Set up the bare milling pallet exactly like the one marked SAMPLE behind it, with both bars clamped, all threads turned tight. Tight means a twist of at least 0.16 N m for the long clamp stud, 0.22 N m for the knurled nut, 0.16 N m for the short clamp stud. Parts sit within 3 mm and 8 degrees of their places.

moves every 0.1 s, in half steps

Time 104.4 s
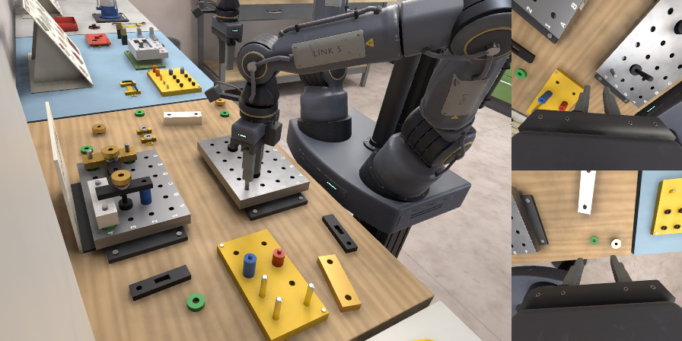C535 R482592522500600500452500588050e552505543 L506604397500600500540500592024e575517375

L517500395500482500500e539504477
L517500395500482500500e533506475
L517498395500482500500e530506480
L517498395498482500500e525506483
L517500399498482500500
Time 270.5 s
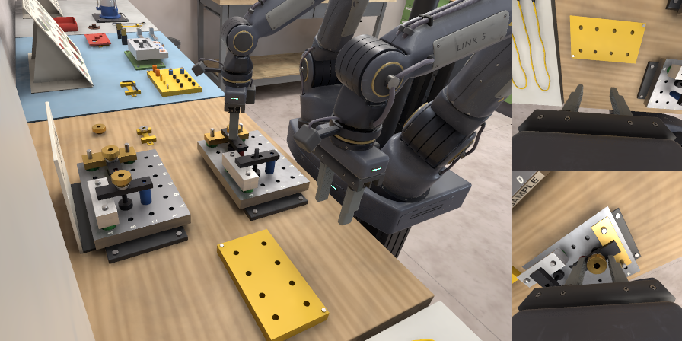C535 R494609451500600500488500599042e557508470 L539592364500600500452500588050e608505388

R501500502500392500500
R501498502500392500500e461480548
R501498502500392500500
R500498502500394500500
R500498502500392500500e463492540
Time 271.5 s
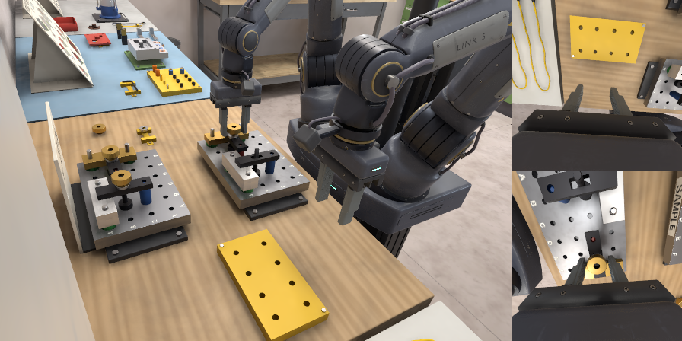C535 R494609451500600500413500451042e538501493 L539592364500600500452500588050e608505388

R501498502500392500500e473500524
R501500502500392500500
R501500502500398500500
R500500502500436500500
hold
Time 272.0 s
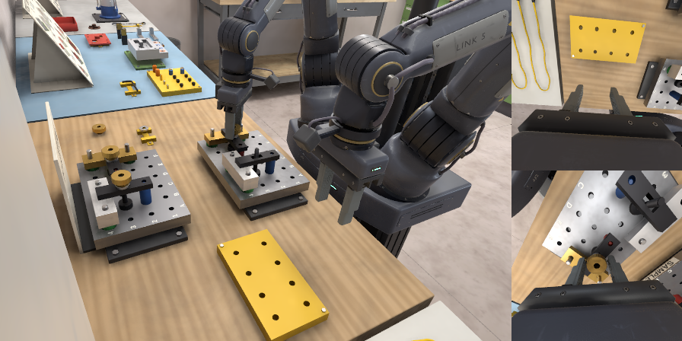C535 R494609451500600500472500404042e532501498 L539592364500600500452500588050e608505388

R502498500
R501498502498500500460
R501498502498500500460
R501498502500500500460
hold
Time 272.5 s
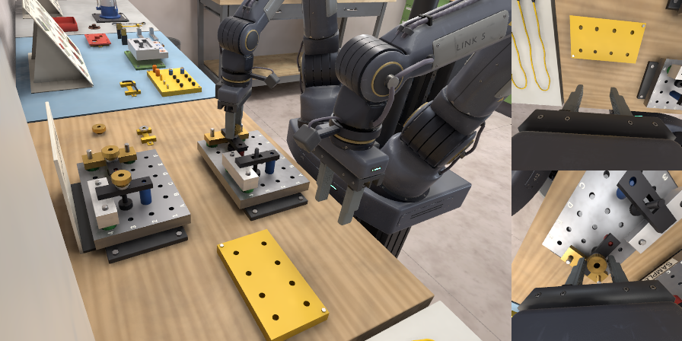C535 R494609451500600500473500404038e532501499 L539592364500600500452500588050e608505388

hold
R501500502500502500466
R501500502500508500500
R501500502500544500500e514500487
R501500502500582500500
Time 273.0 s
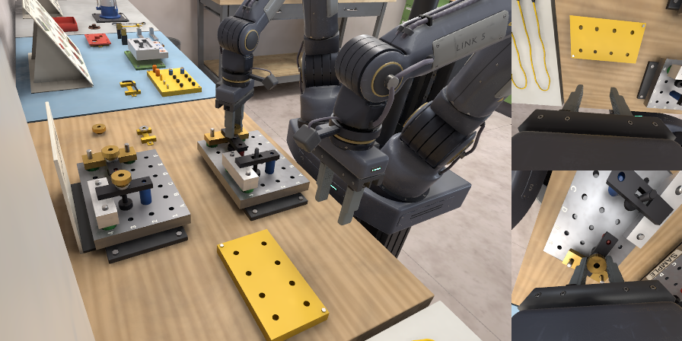C535 R494609451500600500454500411033e533501498 L539592364500600500452500588050e608505388

R502500500500604500500
R502500500500610500500e526498471
R502500500500610500500
R501500502500606500500
R501500502500610500500e533504465
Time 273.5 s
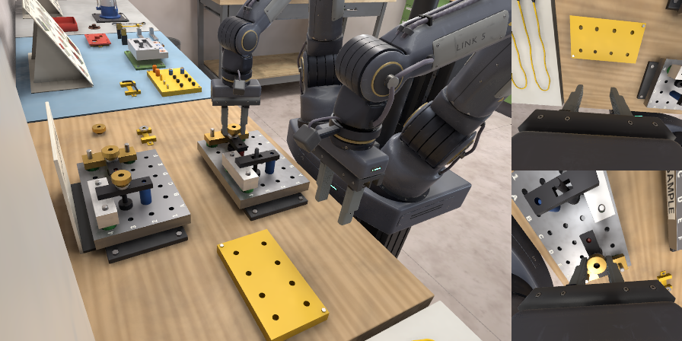C535 R494609451500600500401500489033e540501491 L539592364500600500452500588050e608505388

R501500502500608500500
R502500500502608500500
R501500502500608500500e536510455
R500500502500606500500
R500500502500608500500
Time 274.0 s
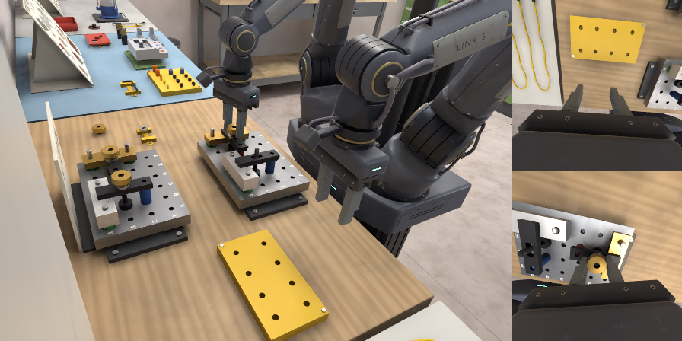C535 R494609451500600500429500570033e549503481 L539592364500600500452500588050e608505388

R500500502500608500500
R500500502500608500500e540524446
R500500502502608500500
R500500502502608500500
R500500502500608500500
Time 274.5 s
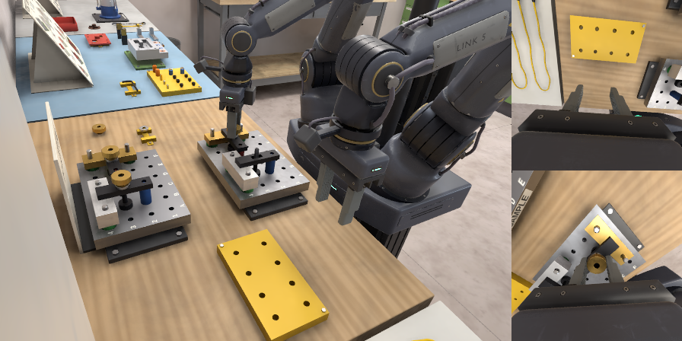C535 R494609451501600500529500596033e558509468 L539592364500600500452500588050e608505388

R500500502500606502500e534536446
R500500502501606502500
R501500502502608500500
R501500502500606500500e525546450
R501500502500608500500
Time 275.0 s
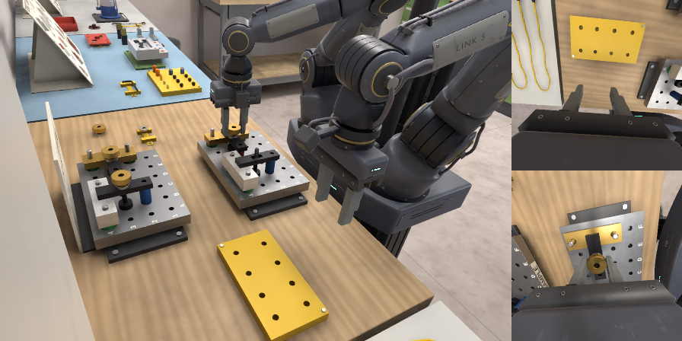C535 R494609451500600500595500531033e566520454 L539592364500600500452500588050e608505388

R501500502500608500500
R501500502500610500500e515550454
R501500502500608500500
R501500502500608500500
R501500502500608500500e507552465
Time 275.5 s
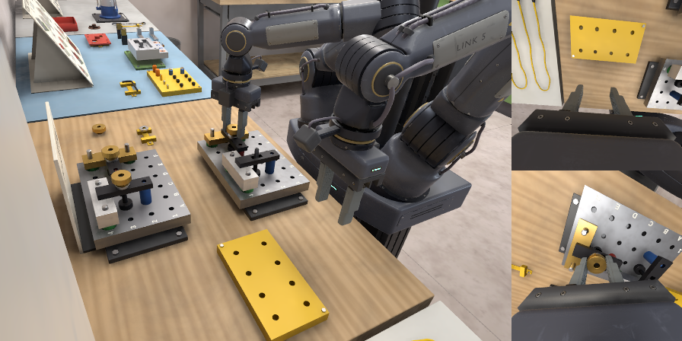C535 R494610451500600500584500445033e570532444 L539592364500600500452500588050e608505388

R501500502500600500500
R501500502500566500500
R501500502500526500500
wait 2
R501500502500498500510
R501500502500498500509
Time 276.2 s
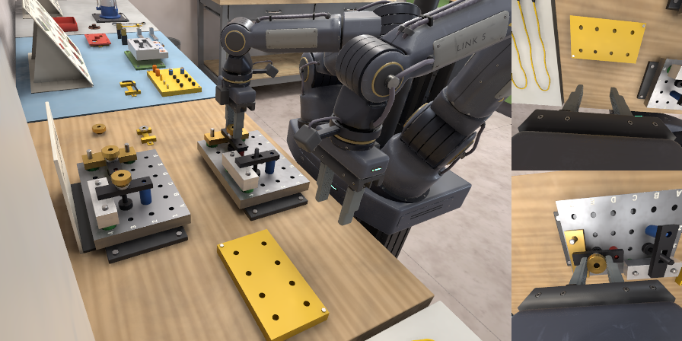C535 R494610451500600500549500413033e571538439 L539592364500600500452500588050e608505388

hold
hold
hold
hold
R500498502500494500500
R500498502500458500500
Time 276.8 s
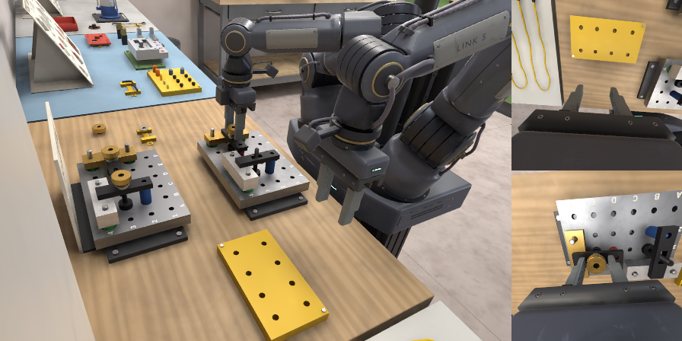C535 R494610451500600500551500414042e571538439 L539592364500600500452500588050e608505388

R501500502500418500500e495466521
R501500502500396500500
R501498502500392500500
R501498502500390500500e489454536
R499498504500394500500
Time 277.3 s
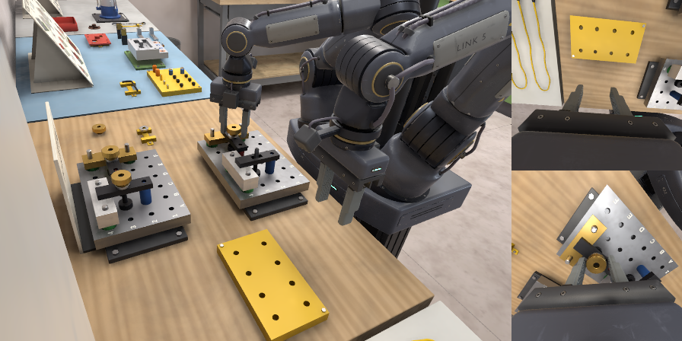C535 R494610451500600500599500483042e569527447 L539592364500600500452500588050e608505388

R499498504500394500500
R501498502500390500500e481454545
R501500502500392500500
R501500502500394500500
R499498504500392500500e474460549
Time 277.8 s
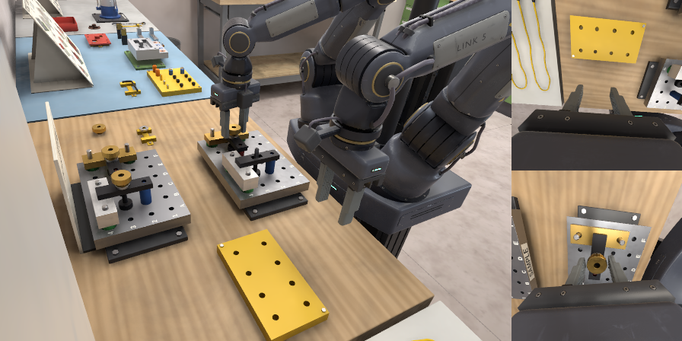C535 R494610451500600500570500572042e563515459 L539592364500600500452500588050e608505388

R501498502498390500500
R501498502500394500500
R501498502500392500500e468470548
R500498502500392500500
R501500502500390500500
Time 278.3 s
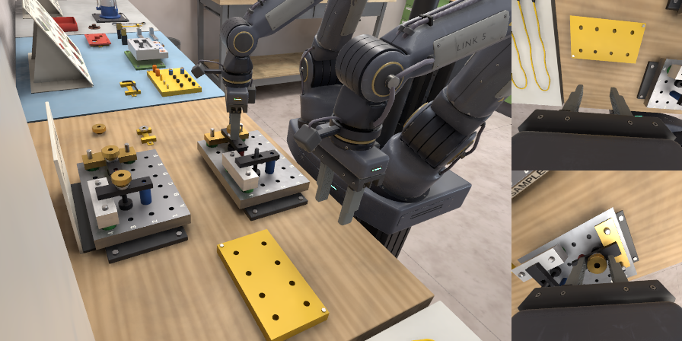C535 R494610451500600500477500597042e555506473 L539592364500600500452500588050e608505388

R501500502500394500500e464480547
R501498502500392500500
R500498502500394500500
R500498502500394500500e465490541
R501500502500392500500
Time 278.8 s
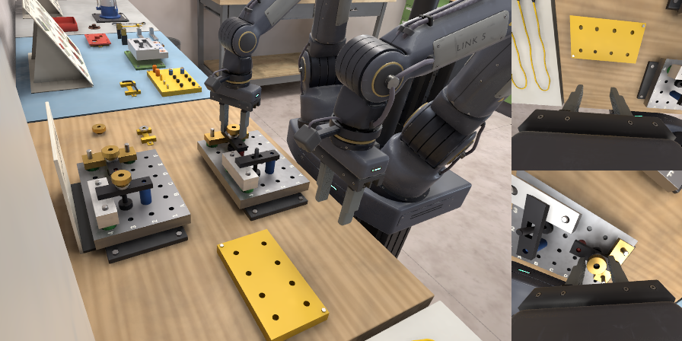C535 R494610451500600500407500537042e545502485 L539592364500600500452500588050e608505388

R501500502500390500500
R501498502500392500500e469496534
R501498502500392500500
R501498502500390500500
R501500502500390500500e473500526
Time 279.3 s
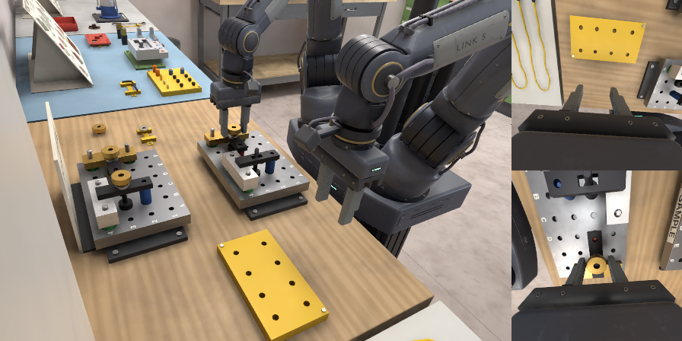C535 R494610451500600500418500443042e537501494 L539592364500600500452500588050e608505388

R501498502500392500500
R501498502500398500500
R500498502500436500500
R501500502500474500500
hold
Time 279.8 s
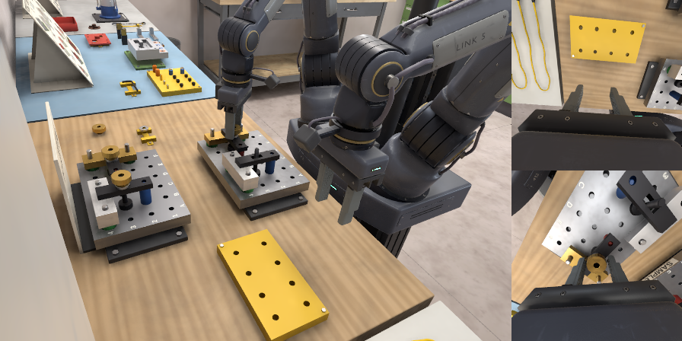C535 R494609451500600500473500404042e532502499 L539592364500600500452500588050e608505388

R502500500498502500460
R500498500498502500460
R501498502500500500460
hold
hold
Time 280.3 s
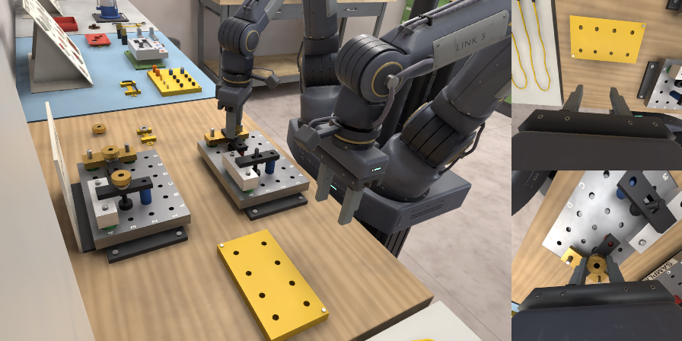C535 R494609451500600500473500404034e532501499 L539592364500600500452500588050e608505388

R501500502500500500490
R501500502500508500490
R501500502500544500490e514500485
R501500502500584500500
R501500502500602500500
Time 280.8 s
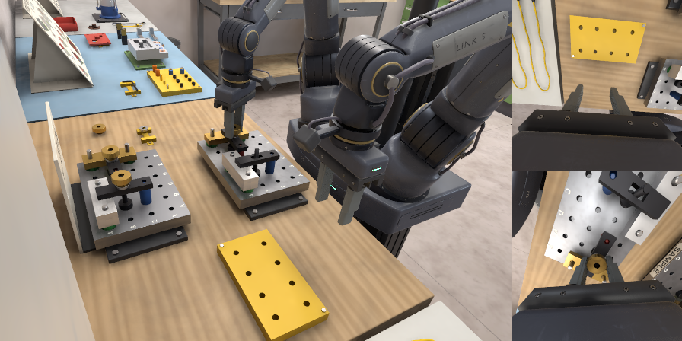C535 R494609451500600500444500417033e535501497 L539592364500600500452500588050e608505388

R501500502500606500500e526498471
R501500502500610500500
R501500502500608500500
R501500502500608500500e531504464
R501500502500608500500
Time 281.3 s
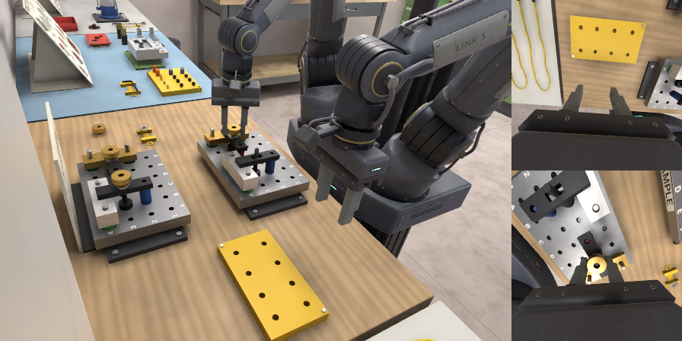C535 R494610451500600500400500499033e542501489 L539592364500600500452500588050e608505388

R501500502502608500500
R501500502502610500500e536512453
R501500502500610500500
R501500502500608500500
R501500502500608500500e538520447
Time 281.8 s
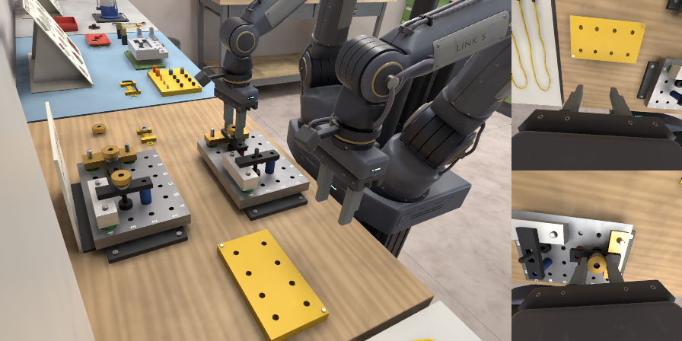C535 R494610451500600500443500582033e551504479 L539592364500600500452500588050e608505388

R501500502500610500500
R501500502500608500500
R501500502500608500500e537532443
R501500502500606500500
R501500502502610500500
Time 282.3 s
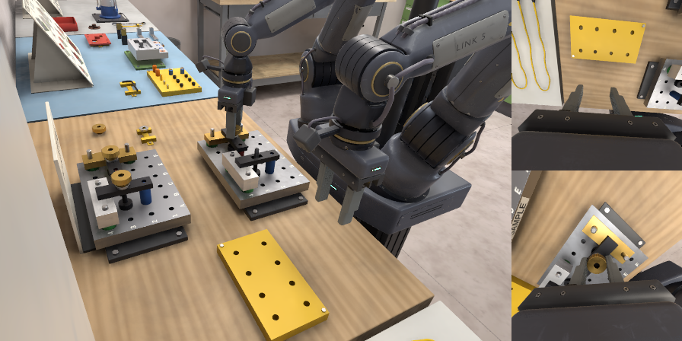C535 R494610451500600500538500593033e560511464 L539592364500600500452500588050e608505388

R501500502502608500500
R501500502500606500500e527544449
R501500502500606500500
R500500502500608500500
R501500502500606500500
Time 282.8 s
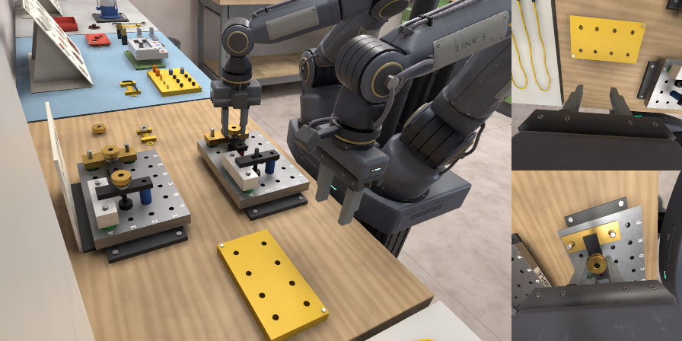C535 R494610451500600500598500521033e567522452 L539592364500600500452500588050e608505388

R501500502500610500500e515552454
R501500502502608500500
R501500502502608500500
R501500502500608500500e507550465
R501500502500602500500
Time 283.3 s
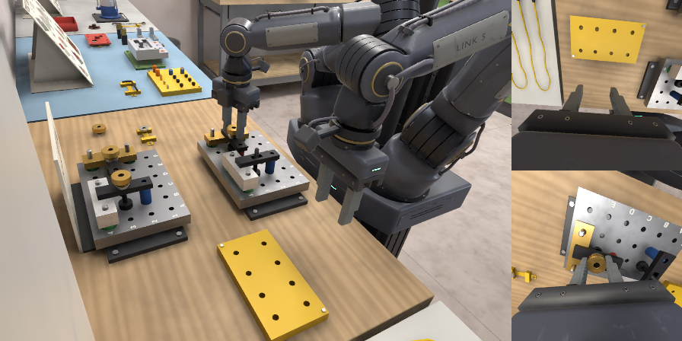C535 R494610451500600500572500430032e570535441 L539592364500600500452500588050e608505388

R501500502500564500500
R501500502500526500500
hold
hold
R501500502500500500510
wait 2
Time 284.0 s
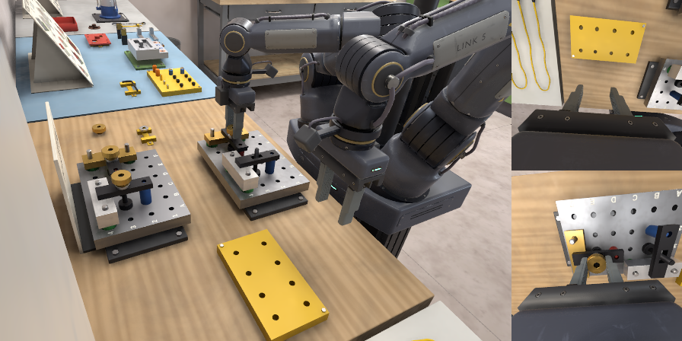C535 R494610451500600500549500413032e570539439 L539592364500600500452500588050e608505388

hold
hold
hold
R501498502500492502500
R501498502500456500500
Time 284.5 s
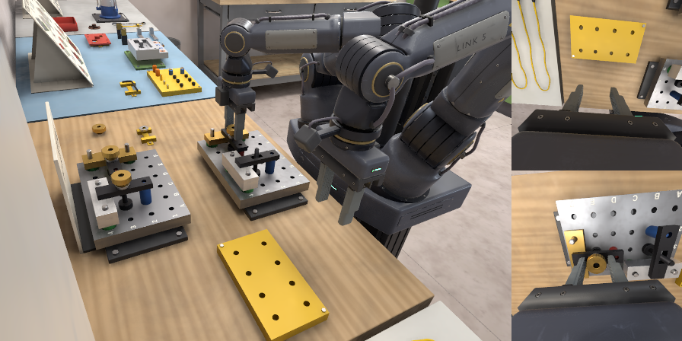C535 R494610451500600500551500414042e571538439 L539592364500600500452500588050e608505388

R501498502500418500500e495466521
R499500504500396500500
R501500502500392500500e492456533
R501498502500390500500
R500498502500392500500
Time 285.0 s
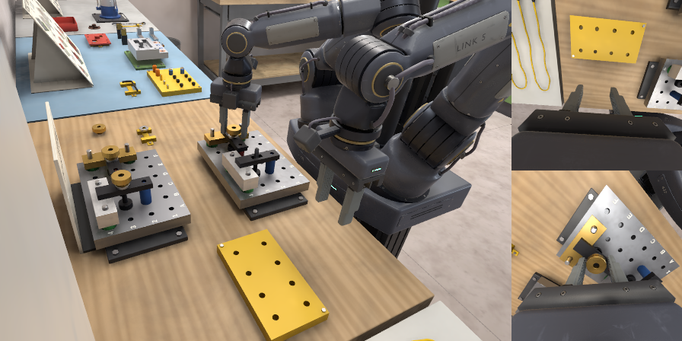C535 R494610451500600500596500473042e569528447 L539592364500600500452500588050e608505388

R500498502498390500500e482452541
R501498504498394500500
R501498504500390500500
R501500502500392500500
R500500502500394500500e474464545
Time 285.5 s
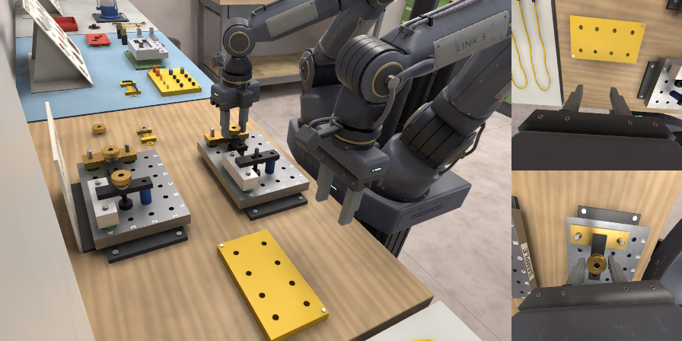C535 R494610451500600500569500572042e563515459 L539592364500600500452500588050e608505388

R501498502500392500500
R501498502500392500500
R501498502500392500500e467468550
R500500502500394500500
R501498502500392500500
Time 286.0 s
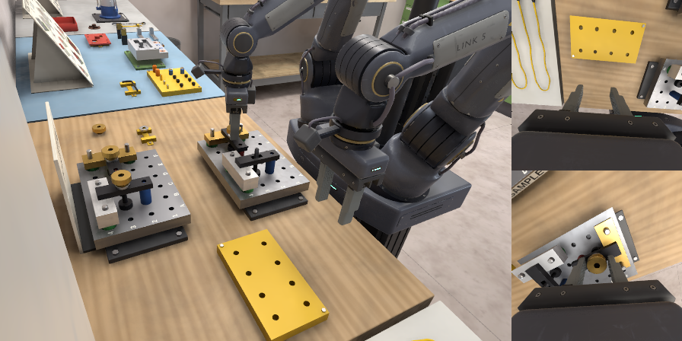C535 R494610451500600500479500598042e555507472 L539592364500600500452500588050e608505388

R501498502500390500500e463478549
R501498502500394500500
R501500502500392500500
R500500502498390500500e463490542
R501498502500392500500
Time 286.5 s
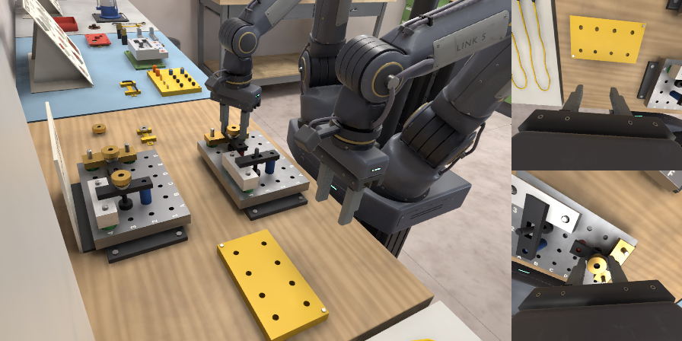C535 R494610451500600500407500537042e545502485 L539592364500600500452500588050e608505388

R501498502500392500500
R501498502500392500500
R500500502500392500500e470498530
R500498502500394500500
R501498502500392500500
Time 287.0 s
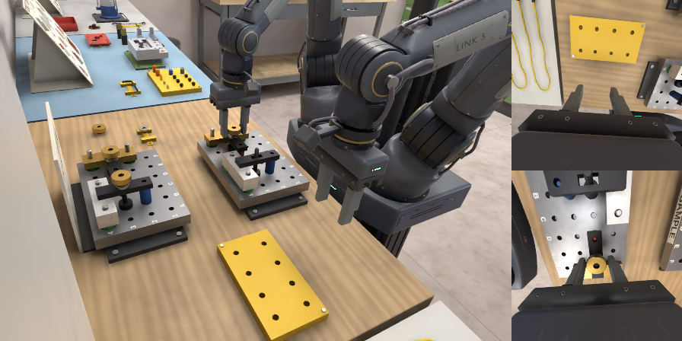C535 R494610451500600500418500443042e537501494 L539592364500600500452500588050e608505388

R501498502500392500500e476500523
R501500502500400500500
R502500500500434500500
hold
hold
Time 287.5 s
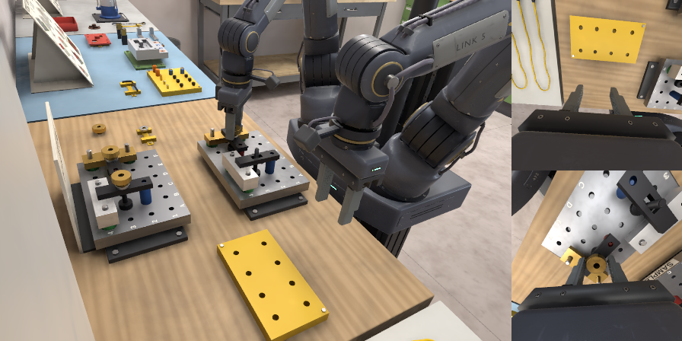C535 R494610451500600501473500404042e532502498 L539592364500600500452500588050e608505388

R501498502498500500460
R501498502498500500460
R501500502500500500460
hold
R501498502500500500461
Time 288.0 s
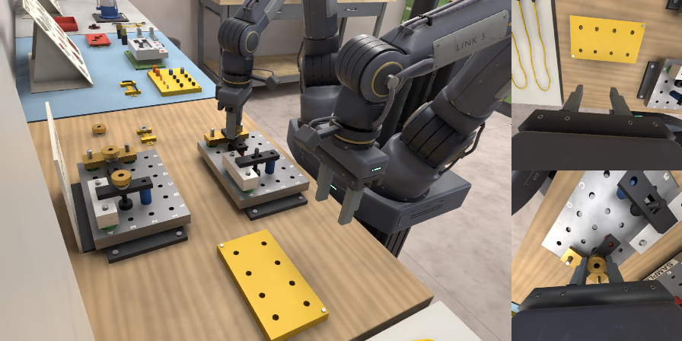C535 R494610451500600500473500404032e532502498 L539592364500600500452500588050e608505388

hold
R501498502500508500500
R501498502500544500500
R501498502500584500500e519498480
R501498502500604500500
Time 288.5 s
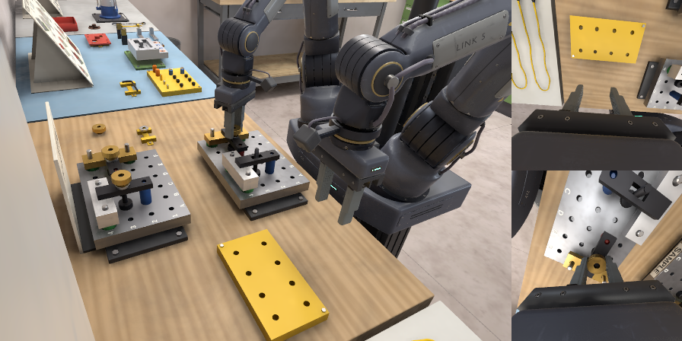C535 R494610451500600500445500417032e534501496 L539592364500600500452500588050e608505388

R501498502500606500500
R501498502500610500500e530502468
R501498502500608500500
R501498502500610500500
R501498502500608500500e532504463
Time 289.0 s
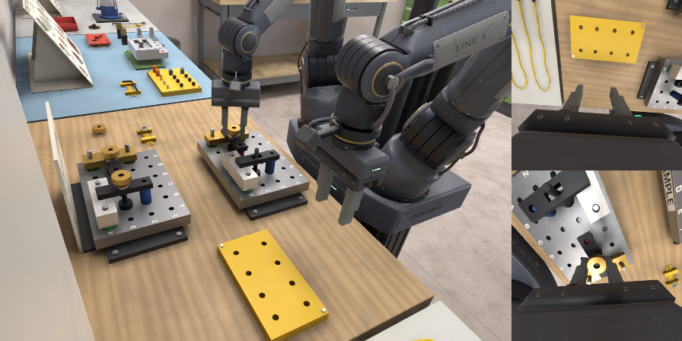C535 R494610451500600500400500499032e542502489 L539592364500600500452500588050e608505388

R501498502500608500500
R501498502500608500500
R501498502500606500500e538514454
R501498502500606500500
R501498502500606500500
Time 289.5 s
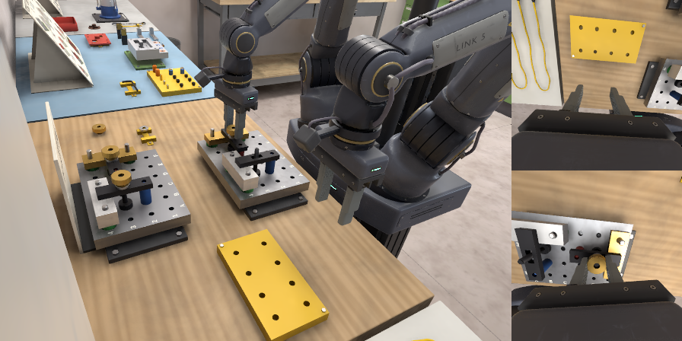C535 R494610451500600500444500583032e551504478 L539592364500600500452500588050e608505388

R501498502500608500500
R501498502500610500500e539528444
R501498502500608500500
R501498502500608500500
R501498502500608500500
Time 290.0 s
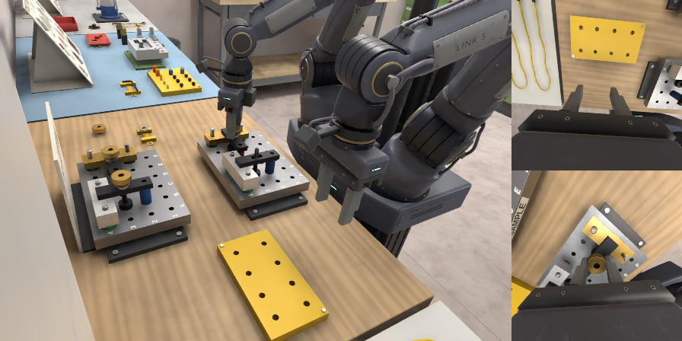C535 R494610451500600500537500593032e560511464 L539592364500600500452500588050e608505388

R501498502500608500500e530544446
R501498502500608500500
R501498502500606500500
R501498502500608500500
R501498502500608500500e518550453
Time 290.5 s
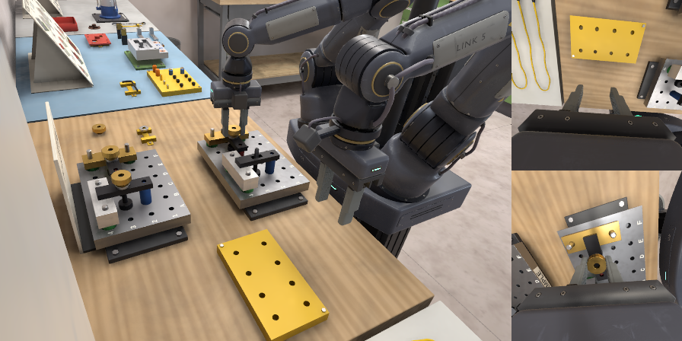C535 R494610451500600500598500522032e567522452 L539592364500600500452500588050e608505388

R501498502500610500500
R501498502500608500500
R501498502500610500500e508552461
R501498502500608500500
R501498502500602500500
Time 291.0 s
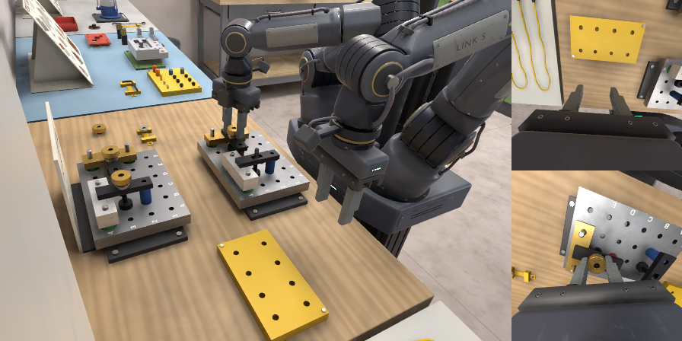C535 R494610451500600500573500432032e570535441 L539592364500600500452500588050e608505388

R502498500500568500500
R502498500500528500500
hold
hold
R501498502500502500510
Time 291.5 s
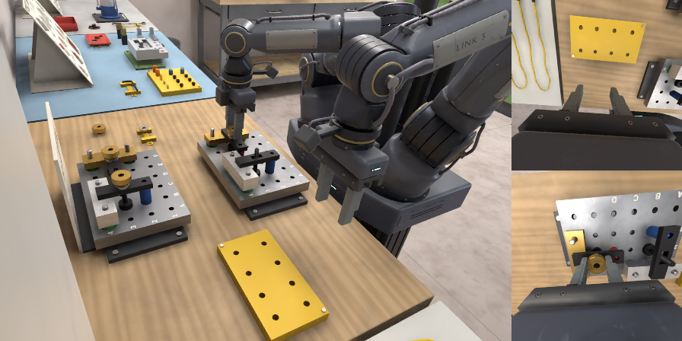C535 R494610451500600500549500413032e571539439 L539592364500600500452500588050e608505388

hold
hold
hold
R500496502
R500478502e501498502
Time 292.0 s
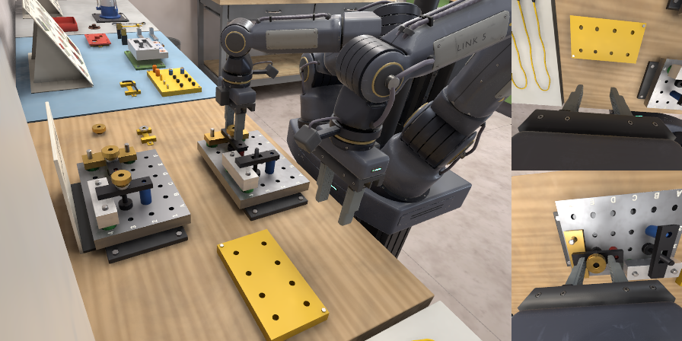C535 R494609451500600500549500413042e571538439 L539592364500600500452500588050e608505388

R497460505500498500495e498490508
R475452517500494500500e475478510
R450454527500490500500e446470509
R424472539500486500500e418470507
R410488546500482500500e401476509
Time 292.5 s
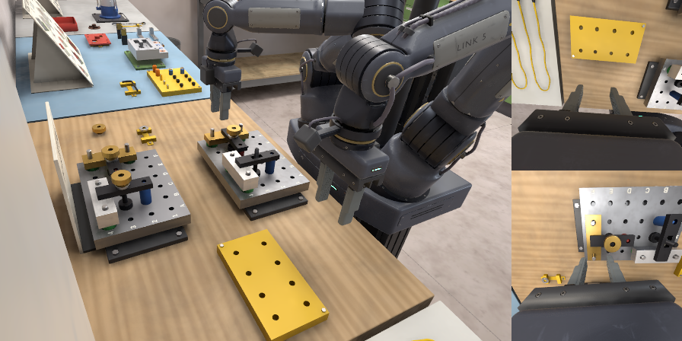C535 R482600456500600500556500417037e561533441 L539592364500600500452500588050e608505388

R404498548500482500500e394484511
R404500548500482500500e393488517
R406500547500482500500e398492520
R404500548500480502500e397496526
R406498549500480502500e402502531
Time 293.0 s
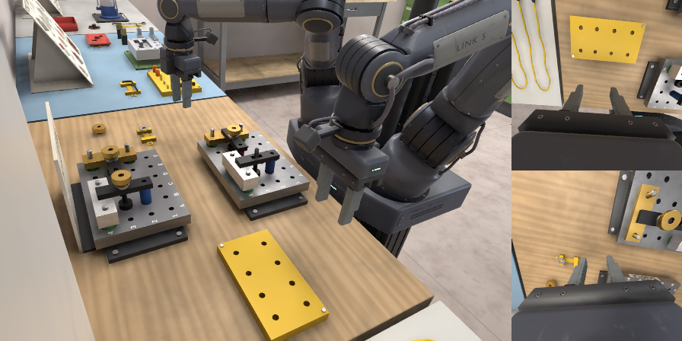C535 R457600468500600500569500428037e534530446 L539592364500600500452500588050e608505388

R406498549500482502500e403506536
R404498548500482502500e404512540
R409502546498482501500e408516541
R416512541500484502500
R430526534500486502500
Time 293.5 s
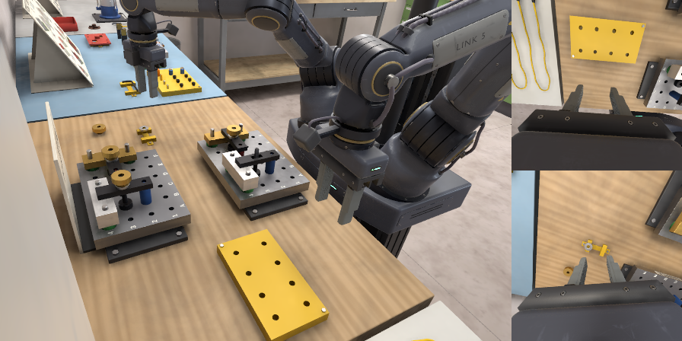C535 R433601480500600500580500439037e509533456 L539592364500600500452500588050e608505388

R455544522
R478560513500496500500
R495566503
R500566500
R502560500e488530489
